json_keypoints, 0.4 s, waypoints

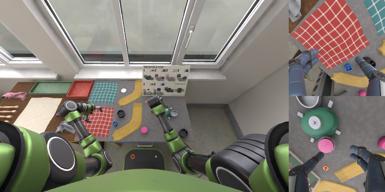R 480 -97 847, 0 0 -100, -88 48 0, 66, tips 0 -42 145, 12 41 147, -12 41 147. L 402 381 885, 0 0 -100, 71 -71 0, 93, tips 0 56 145, 12 -54 146, -12 -54 146. Base. Head 0 57. Camera 103 1 1633, 54 0 -84, 0 -100 0
{"right": {"points": [480.8, -97.6, 966.8, 518.1, -117.6, 846.6, 442.9, -76.9, 846.9], "thumb": [0.0, -41.9, 145.3], "index": [11.5, 40.8, 146.8], "middle": [-11.5, 40.8, 146.7]}, "left": {"points": [402.1, 380.7, 1004.5, 441.7, 341.3, 884.3, 362.1, 420.8, 884.7], "thumb": [0.0, 55.5, 145.2], "index": [11.5, -54.1, 146.5], "middle": [-11.5, -54.1, 146.5]}, "base": [0.0, 0.0, 0.000], "head": [0.002, 0.999]}

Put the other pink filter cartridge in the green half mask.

{"right": {"points": [344.2, -14.0, 954.8, 382.1, -34.4, 834.9, 306.6, 6.3, 834.7], "thumb": [0.0, -41.6, 145.3], "index": [11.5, 41.2, 146.8], "middle": [-11.5, 41.1, 146.7]}, "left": {"points": [401.8, 380.8, 1004.6, 441.5, 341.2, 884.4, 361.6, 421.1, 884.8], "thumb": [0.0, 55.8, 145.2], "index": [11.5, -54.6, 146.1], "middle": [-11.5, -54.6, 146.1]}, "base": [0.2, 0.0, 0.000]}
